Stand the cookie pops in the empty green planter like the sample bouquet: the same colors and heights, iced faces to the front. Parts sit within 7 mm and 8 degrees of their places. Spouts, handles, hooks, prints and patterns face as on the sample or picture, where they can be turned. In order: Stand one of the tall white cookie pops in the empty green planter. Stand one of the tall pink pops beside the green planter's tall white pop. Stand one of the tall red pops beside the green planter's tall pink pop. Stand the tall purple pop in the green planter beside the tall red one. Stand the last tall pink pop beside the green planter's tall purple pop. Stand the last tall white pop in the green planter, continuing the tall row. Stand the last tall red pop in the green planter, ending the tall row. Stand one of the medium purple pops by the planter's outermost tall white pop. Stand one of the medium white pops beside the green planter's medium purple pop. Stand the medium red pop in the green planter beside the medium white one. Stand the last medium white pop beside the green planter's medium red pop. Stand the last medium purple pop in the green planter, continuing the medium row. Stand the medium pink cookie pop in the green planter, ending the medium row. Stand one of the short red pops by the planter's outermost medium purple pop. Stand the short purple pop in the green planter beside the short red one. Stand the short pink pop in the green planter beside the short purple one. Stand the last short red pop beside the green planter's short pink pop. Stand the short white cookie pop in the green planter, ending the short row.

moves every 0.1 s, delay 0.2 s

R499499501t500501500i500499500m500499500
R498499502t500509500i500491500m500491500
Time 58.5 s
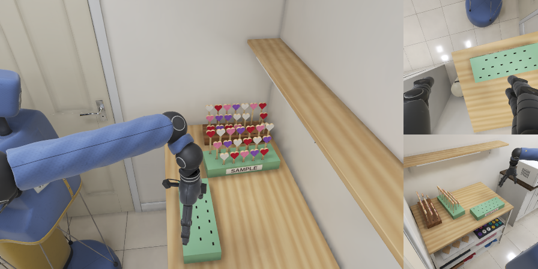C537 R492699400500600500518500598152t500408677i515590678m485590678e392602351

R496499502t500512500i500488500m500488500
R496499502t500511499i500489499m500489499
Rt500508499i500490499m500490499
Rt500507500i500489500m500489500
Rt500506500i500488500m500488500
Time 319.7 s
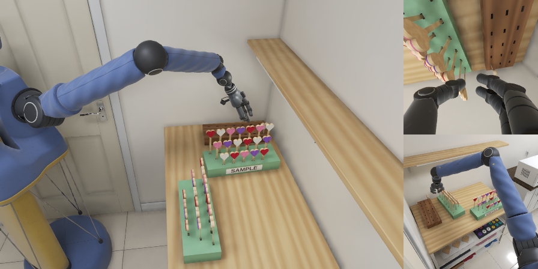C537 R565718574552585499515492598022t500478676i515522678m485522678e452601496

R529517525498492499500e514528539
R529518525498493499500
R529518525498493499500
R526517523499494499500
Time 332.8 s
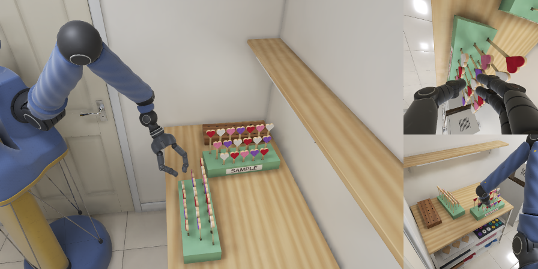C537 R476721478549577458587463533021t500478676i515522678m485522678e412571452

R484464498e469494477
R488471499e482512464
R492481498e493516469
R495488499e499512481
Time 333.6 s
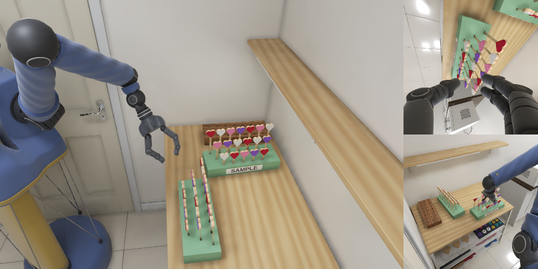C537 R467699477548577458587463533044t500466677i515533678m485533678e389565436

hold
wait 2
R498498501
hold
hold
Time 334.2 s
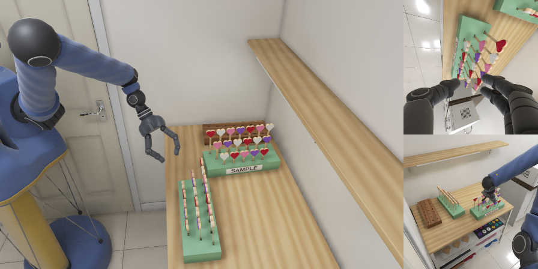C537 R467699477548577458587463533044t500466677i515533678m485533678e390565436

hold
R499499500
hold
hold
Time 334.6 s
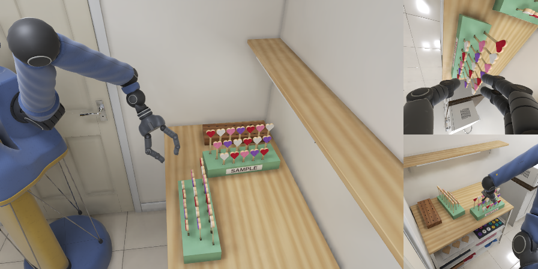C537 R467699477548577458587463533044t500466677i515533678m485533678e390565436

hold
hold
hold
hold
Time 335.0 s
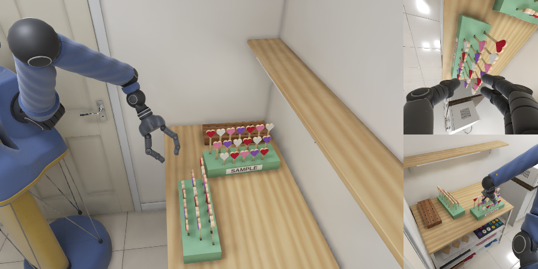C537 R467699477548577458587463533044t500466677i515533678m485533678e390565436

done
